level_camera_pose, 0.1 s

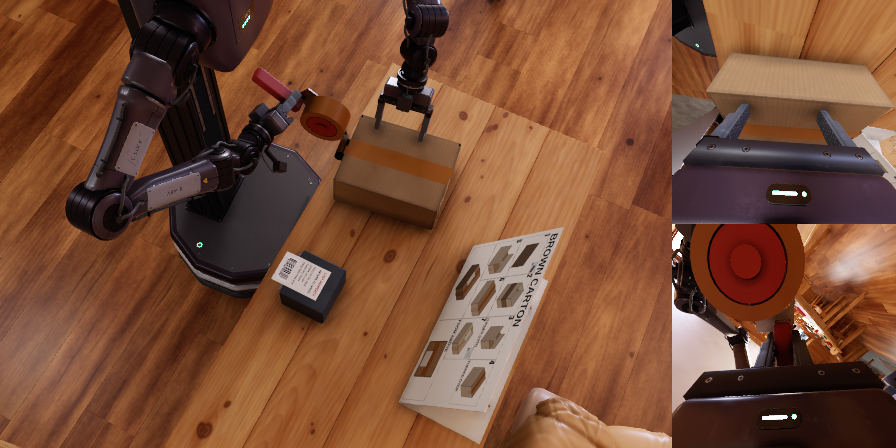R -97 1396 965, 51 16 85, -59 78 21, 22. L 158 1504 949, -14 90 -40, 94 0 -33, 99. Base. Camera 1624, 0 91 42, 100 0 0
R476849491551516585441578521022 L540876487486590460594500467099 B500500500

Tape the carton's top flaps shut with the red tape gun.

R476849491552516584443580520000 L539877488485591460594501466099
